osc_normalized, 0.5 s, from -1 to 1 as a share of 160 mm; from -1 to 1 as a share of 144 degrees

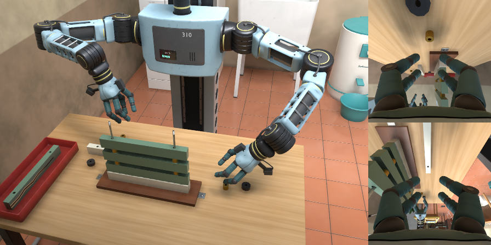R 405 -107 199, 0 39 -92, -100 0 -1, 35, tips 18 -26 131, 19 26 131, -19 26 131, -19 -26 131. L 473 241 76, 0 -67 -74, 100 0 0, 36, tips 19 26 131, 19 -26 131, -19 -26 131, -19 26 131. Base. Camera 1229 345 839, -77 -23 -60, -26 96 -4

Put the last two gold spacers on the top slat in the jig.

[-0.436, -0.332, -0.571, 0.099, 0.000, 0.000, 0.36, 0.000, 0.000, 0.000, 0.000, 0.000, 0.000, 0.000, 0.000, 0.000, 0.000, 0.000, 0.000, 0.000, -0.001, 0.003, 0.000, 0.000, 0.000, 0.36, 0.000, 0.000, 0.000, 0.000, 0.000, 0.000, 0.000, 0.000, 0.000, 0.000, 0.000, 0.000, 0.000, 0.000, 0.000]
